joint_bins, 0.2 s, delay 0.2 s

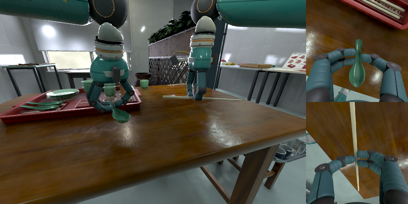R joints 93 51 -57 94 81 -98 67, 537 -132 835, 0 0 -100, 100 -10 0, 2, tips 0 -12 130, 12 7 130, -12 7 130. L joints 103 52 -76 111 -108 91 28, 504 118 819, 22 15 -96, 59 -81 1, 9, tips 0 15 129, 12 -11 130, -12 -11 130. Torso joints 391. Base. Head 0 21. Camera 190 0 955, 94 0 -35, 0 -100 0

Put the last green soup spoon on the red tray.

132 119 128 122 127 127 126 0 128 128 128 128 128 128 128 128 128 125 133 133 116 136 137 165 0 128 128 128 128 128 128 128 128 128 128 128 128 128 128 128
